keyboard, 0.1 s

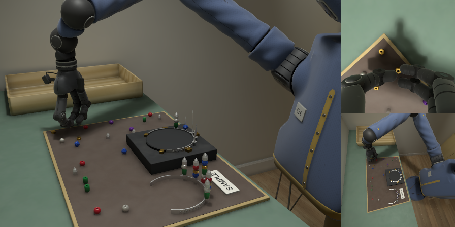R -304 451 1033, 1 100 -1, 31 0 95, 3, tips 0 -14 158, 15 13 160, -15 10 159. Base. Camera 1262, 0 37 93, 100 0 0

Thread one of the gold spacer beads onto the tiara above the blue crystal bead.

> d20 r10 s4 x3
